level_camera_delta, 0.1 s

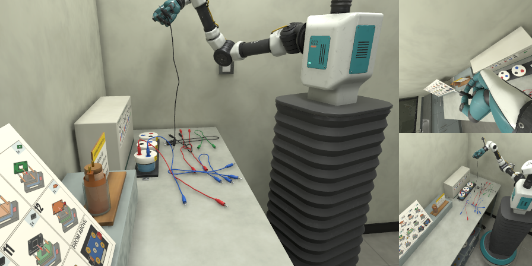R -131 -70 1152, 17 14 -98, -79 61 -5, 0, tips 17 35 107, 19 55 109, 7 45 62, -10 44 56, -22 42 51. Base. Camera 512, 0 33 95, 100 0 0

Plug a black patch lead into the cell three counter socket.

R508503502506492511500t501512494i503487491m500500500r500500500l500500499 B500500500
